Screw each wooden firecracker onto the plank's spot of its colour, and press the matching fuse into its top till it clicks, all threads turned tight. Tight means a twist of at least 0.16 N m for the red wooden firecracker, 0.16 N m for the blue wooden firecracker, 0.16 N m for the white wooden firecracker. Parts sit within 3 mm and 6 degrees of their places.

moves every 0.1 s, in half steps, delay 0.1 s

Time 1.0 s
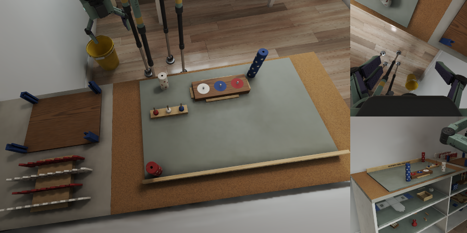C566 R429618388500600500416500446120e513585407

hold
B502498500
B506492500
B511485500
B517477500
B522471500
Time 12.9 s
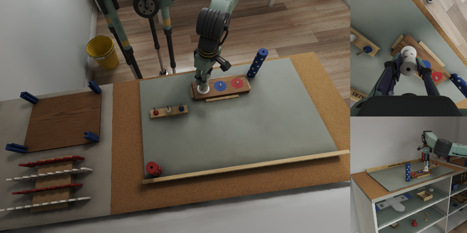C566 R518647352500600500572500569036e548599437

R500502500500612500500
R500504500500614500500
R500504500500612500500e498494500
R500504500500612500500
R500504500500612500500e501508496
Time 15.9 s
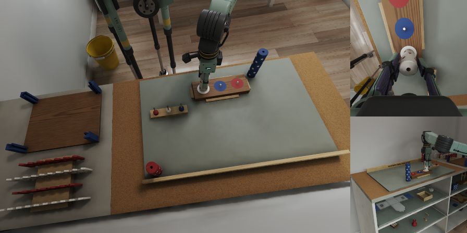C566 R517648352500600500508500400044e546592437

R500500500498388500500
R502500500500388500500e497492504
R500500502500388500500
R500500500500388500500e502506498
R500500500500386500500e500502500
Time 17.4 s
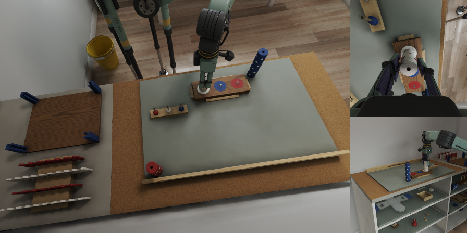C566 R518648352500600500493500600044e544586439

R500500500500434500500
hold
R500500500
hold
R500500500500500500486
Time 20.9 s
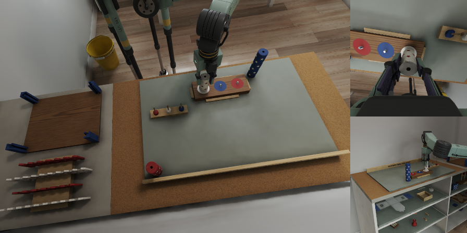C566 R518648352500600500404500472036e548600436

R500504500500500500510
R500502500500498500508
R500502500500490500500
R500500500500452500500
R500500500500412500500
R500500500500392500500
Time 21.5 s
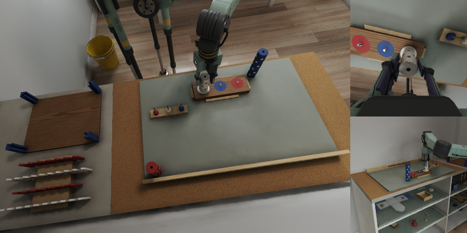C566 R518648352500600500409500459044e548600436

R500498500500388500500
R500498500500388500500
R500500500500386500500
R500500500498388500500
R502500500498386500500
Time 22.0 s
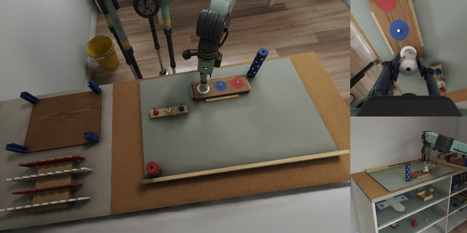C566 R517648352500600501498501400044e545589438

R500498500500386500500e496486501
R500500500500388502500
R500500498500388500500e500500498
R500500500500386500500e502506500
R498500500500386500500e500500500
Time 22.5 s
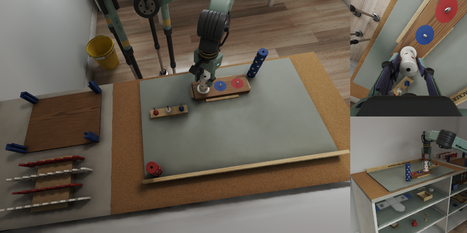C566 R518648352500600500579500439044e544586438

R500500500500388500500e502504500
R500500500500390500500
R500500500500390500500e502504500
R500500502500386500500e500502502
R500500500500388500500e500504498
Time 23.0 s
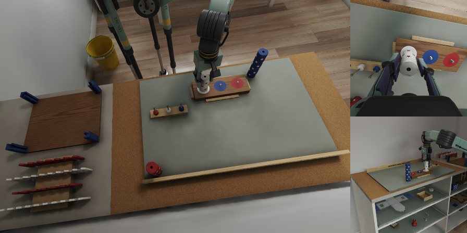C566 R518648352500600500592500538044e545586438

R502500500500388500500e500502500
R500500500500390500500e498496500
R500500500500388500500e500502498
R500500500500388500500
R500500500500386500500e500498500
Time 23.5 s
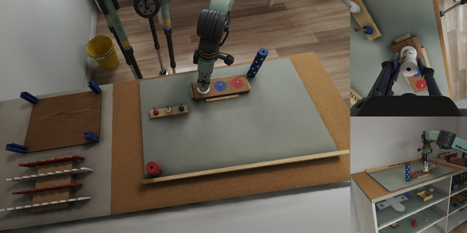C566 R518648352500600500515500599044e545587439

R500500500500394500500e502504500
R500500498500434500500
R500500500500474500500
hold
hold
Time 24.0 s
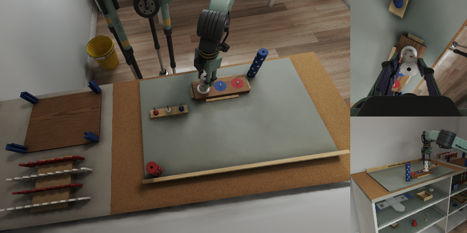C566 R518648352500600500446500584044e544586439

R500500500500502500486
R500500500500510500500
R500500500500548500500
R500500500500588500500e511536494
R500500500500608500500
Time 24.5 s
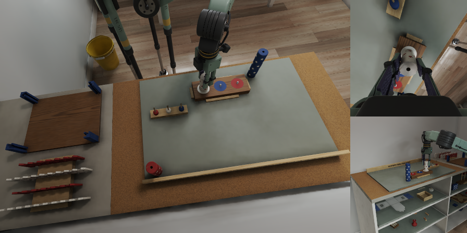C566 R518648352500600500467500594036e545589438

R500500500500614500500
R500502500500614500492
R500502500500612500500
R500502500500612500500
R500502500500614500500e507538493
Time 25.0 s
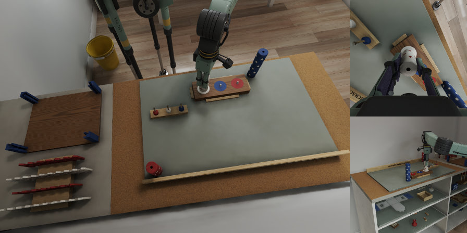C566 R518648352500600500555500583036e547597437

R500502500500612500500e505528495
R498502498500614500500e500500498
R498502500500612500500
R498502500500612500500e500504498
R500502500500614500500e498490502
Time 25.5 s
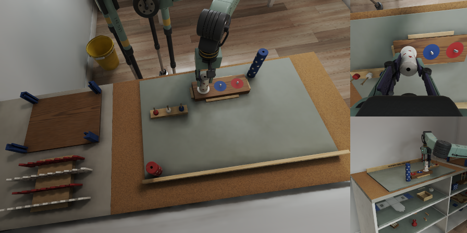C566 R518648352500600500600500494036e548601436

R500502500500612500500
R500502500500612500500
R500502500500610500500e500496502
R500502500500612500500
R500502500500614500500e502508500
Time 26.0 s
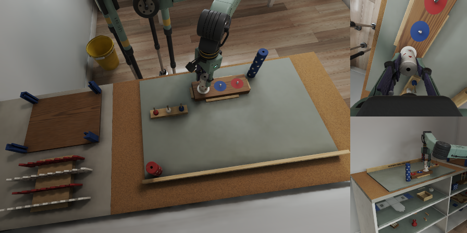C566 R518648352500600500546500411036e548601436

R500502500500612500500e500500500
R500502500500614500500e499492504
R500502502500614500500
R500504502500612500500e500498502
R500504500500612500500e498488502
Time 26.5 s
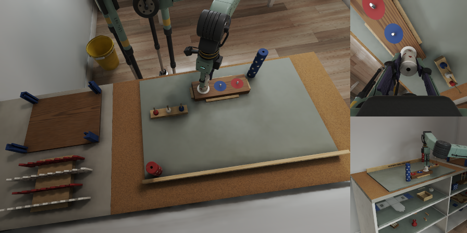C566 R518648352500600500446500416036e548602436

R500504500500604500500
R500504500500566500500
R502504500500524500500
hold
hold
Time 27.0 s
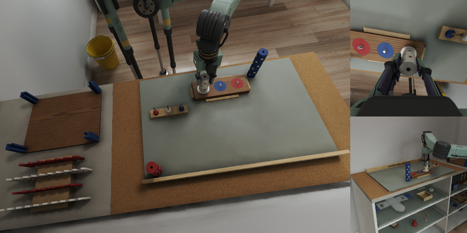C566 R517648352500600500404500472036e548602436

R502502500500500500510
R500502500500492500508
R500502500500452500500
R500500500500410500500
R500500500498390500500
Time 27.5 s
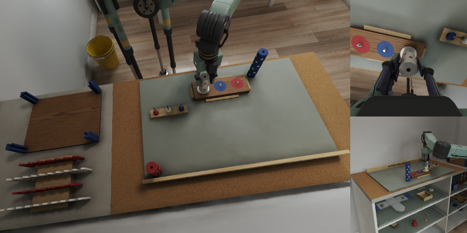C566 R517649352500600500409500459044e548601436

R500500500498388500500
R500500500500390500500
R500498500500388500500
R502498500500388500500
R500500502500388500500
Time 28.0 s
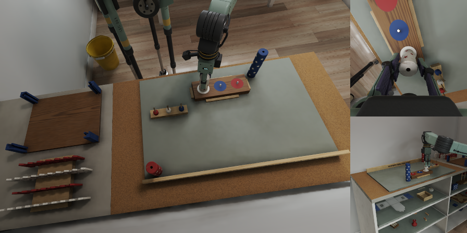C566 R517649352500600500488500401044e546592438

R500500500500386500500
R500500500500386500500e495486503
R500500500500388500500
R500500500498390500500e501502504
R500498500498390500500e504508503
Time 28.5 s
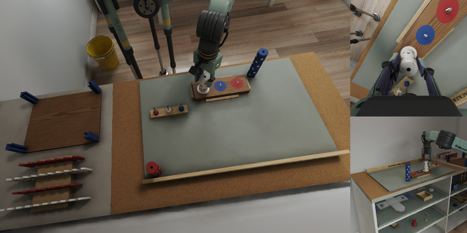C566 R518649352500600501580500440044e544585438

R500500500500386500500e500500500
R500500500500388500500e500502498
R500500500500388500500
R500500500500388500500e502504500
R500500500500388500500e500502498
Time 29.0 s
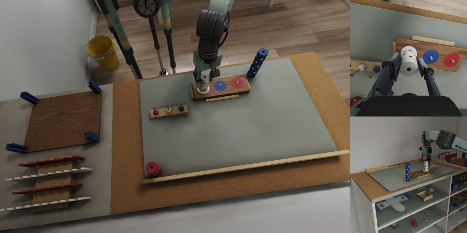C566 R517649352500600500593500538044e544585439

R500500498500386500500e502506498
R502500500500388500500e500502500
R500500500500386500500e500498502
R500500500500386500500e502502502
R500498500500390500500
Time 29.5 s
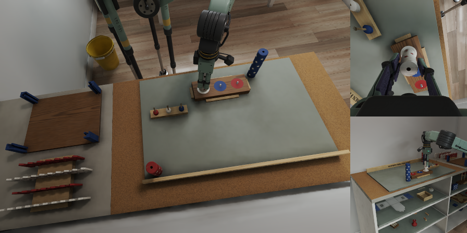C566 R518649352500600500513500599044e544586439

R500500500500394500500e491476503
R500500500500432500500
R498500500500476500500
R500500500500496500500
hold
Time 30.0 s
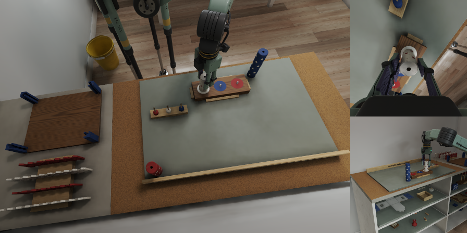C566 R518648352500600500446500584044e543583439

R500500500500500500486
hold
hold
hold
hold
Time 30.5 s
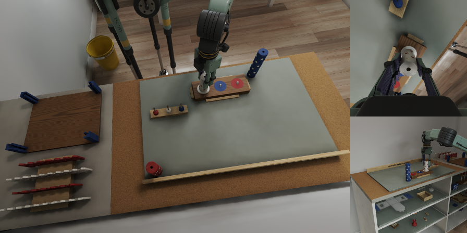C566 R517648352500600500446500584036e543583439

hold
R500500500500500500492
hold
hold
R500500500500544500500
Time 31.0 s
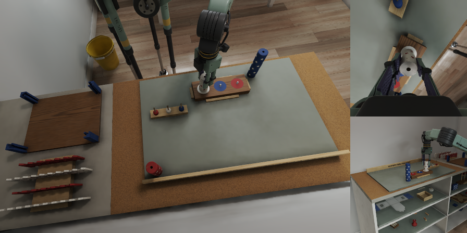C566 R517648352500600500446500584036e543583439

R500502500500588500500
R500502500500608500500
R500502500500608500500
R500502500500608500500e513544496
R500502500500606500500
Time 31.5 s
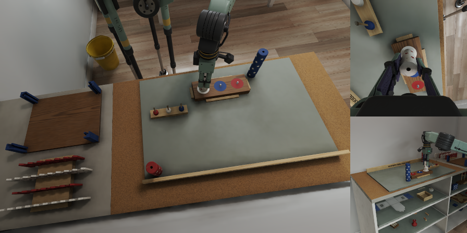C566 R518648352500600500523500597036e546589438

R500502500500608500500
R500502500500606500500
R500502500500608500500
R500502500500608500500
R500502500500608500500
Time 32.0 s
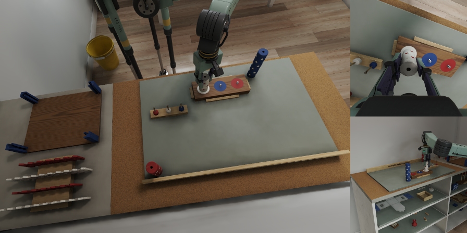C566 R518648352500600500594500533036e548599437

R500502500500606500500e500504498
R500502500500608500500e500496502
R500502500500610500500
R500502500500606500500e500504498
R500502500500608500500e498492500
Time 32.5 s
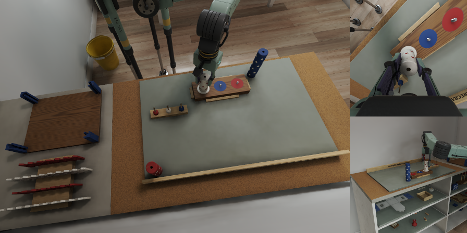C566 R518649352500600500579500438036e548602436

R500502500500606500500
R500502500500610500500e501508496
R500504500500608500500e498490502
R500504500500604500500
R500504500500596498500
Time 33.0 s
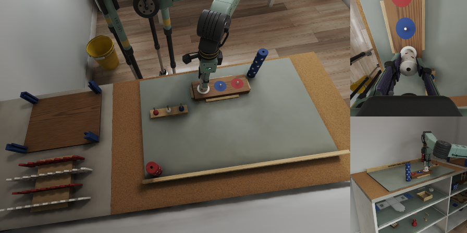C566 R518649352500600500493500400036e548601436

R500504500500584498500
R502502498500564500500e500494502
R500502500500548500500e497476508
R500502500500528500500
hold
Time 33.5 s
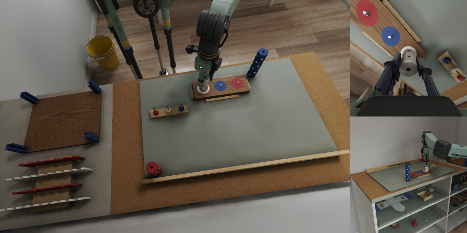C566 R518649352500600500438500421036e548600436

hold
hold
hold
R500502498498502500514
hold
hold
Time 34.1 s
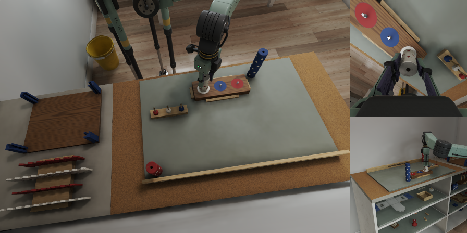C566 R518649352500600500437500423043e548600436

hold
hold
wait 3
R500476500500472500508
R500452500500444500500
R497438495500426500500
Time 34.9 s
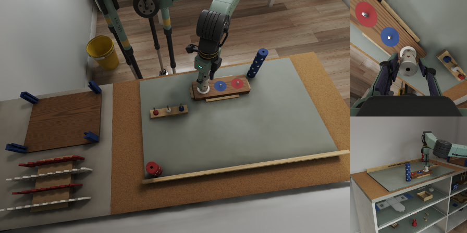C566 R518647352500600500443500418050e548599437

R492438485502414500500e482432487
R480450462502406500500
R467466442500400500500
R460478428498396500500e483474424
R458484426498396500500e484488418
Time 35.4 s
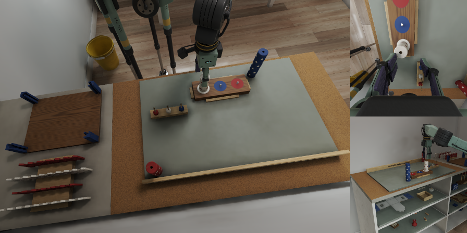C566 R513633345500600500520500402058e543582429

R457488422500394500500e483498412
R458490424500396500500e480504413
R456494424498394500500e476504417
R458496424498394500500e468494424
R458496424498394500500e466500423
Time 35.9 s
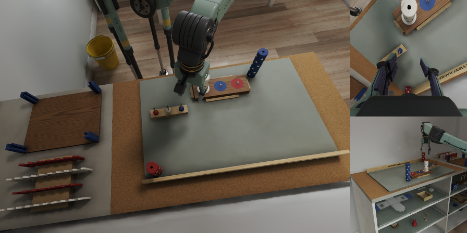C566 R502630324500600501592500461058e537581406

R458498424498394500500e460496426
R458498424498392500500e455492429
R458498424498394500500e456506427
R458500424498396500500e451506429
R456504424500394500500e441498431
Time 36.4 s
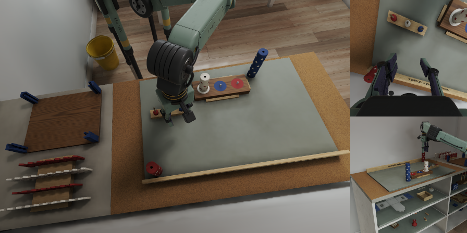C566 R491629304500600500584500555058e526581386

R458502424498396498500
R456502424498394498500
R459502422498394500500
R460506424498394500500
R460508424498396500500
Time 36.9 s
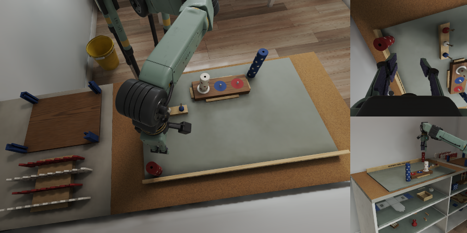C566 R479630283500600501502499600058e508580368

R461510429498402500500
R469512442498418500500
R478514460498440498500
R489510480498466498500
hold
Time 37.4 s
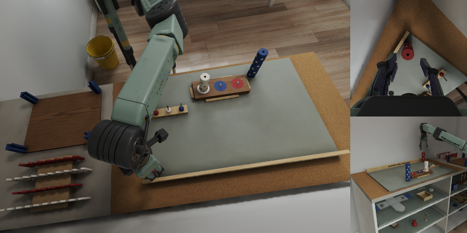C566 R470632267500600501429499571058e486586354

R502500498
hold
hold
hold
hold
R500520500500500500491
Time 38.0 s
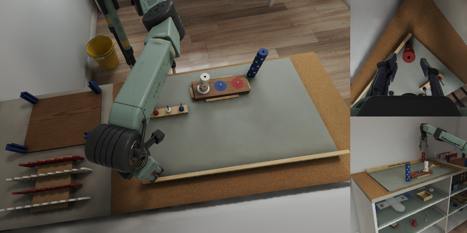C566 R469633266500600500426500567058e485586354

R500540500
R500552500
R500552500
R500544500
R500532500
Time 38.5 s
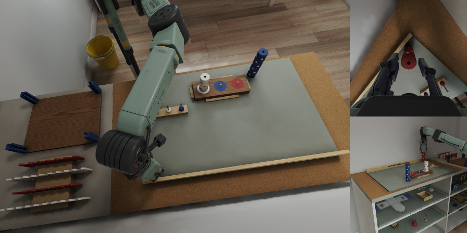C566 R469643266500600500426500567049e489589354

R500518500
R500506500
hold
hold
R500500500500500500481
hold
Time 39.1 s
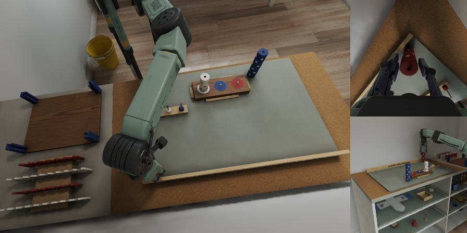C566 R469647266500600500426500567049e490591354

hold
hold
hold
hold
hold
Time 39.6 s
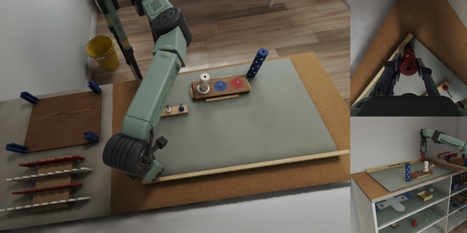C566 R469647266500600500426500567036e490591354

hold
R500498500500500500490
hold
hold
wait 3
R502474502
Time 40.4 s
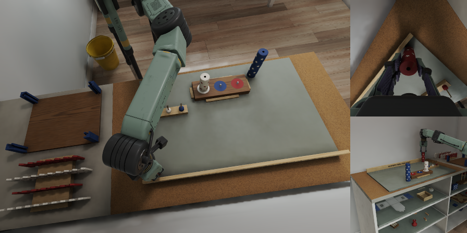C566 R469647266500600500426500567036e490591354

R509450510
R529440531500498500500
R552448553500496500500
R565458570502496502500
R572466577502496502500
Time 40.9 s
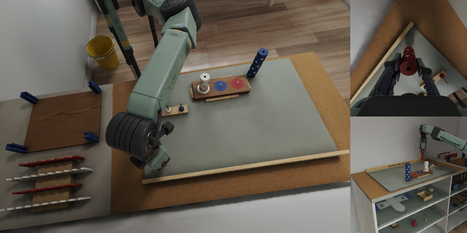C566 R477635274501600499424501566036e497584360

R574474580502496500500
R575480582502496500500e580482579
R577484582502496500500e580498579
R577486582502496500500e569496581
R577488582502496500500e565502582
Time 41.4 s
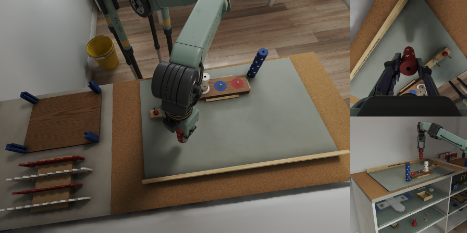C566 R497629295500600499422501563036e519577380

R577488584502496500500e561512581
R577492582502494500500e555510584
R577494582
R575494582502496502500
R575496582502496500500
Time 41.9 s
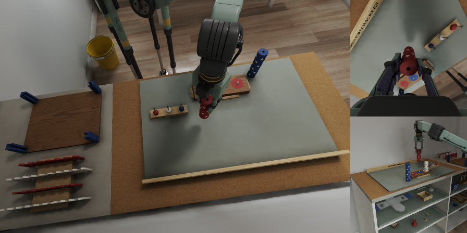C566 R517627317500600500420501560036e534577403

R577498582500496500500
R576498580500496500500
R576500580502496500500
R577502582502496500500e513512579
R577504582502494500500e511516579
